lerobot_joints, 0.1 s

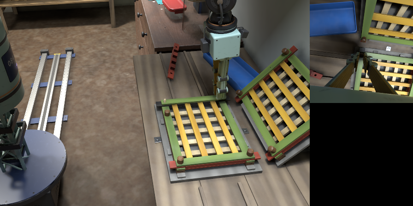R joints 20 55 86 3 33 -23, 897 -312 59, 11 -1 -99, 0 -100 1, 17. Torso joints 165. Camera 563 -1142 706, 10 77 -63, 99 -13 -1
{"j1.pos": 20.5, "j2.pos": 55.2, "j3.pos": 86.3, "j4.pos": 3.3, "j5.pos": 32.7, "j6.pos": -23.4, "grip.pos": 9, "t1.pos": 165.1}

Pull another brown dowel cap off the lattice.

{"j1.pos": 21.3, "j2.pos": 53.9, "j3.pos": 90.5, "j4.pos": 8.8, "j5.pos": 26.2, "j6.pos": -29.1, "grip.pos": 0, "t1.pos": 164.9}
